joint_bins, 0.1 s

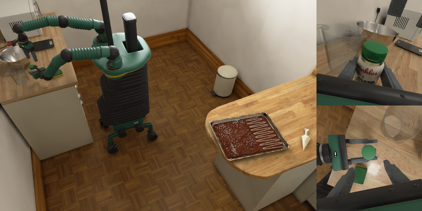R joints -10 59 -13 35 11 86 142, 656 -131 221, 0 0 -100, 66 -75 0, 73. L joints 3 73 25 75 102 38 26, 689 -131 103, 48 -83 -29, -86 -50 0, 51. Torso joints 753. Base. Camera 281 1712 1383, -24 -63 -73, -93 36 0

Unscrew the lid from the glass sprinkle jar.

127 126 128 132 128 126 129 170 129 127 128 131 129 129 126 85 128 128 128 128
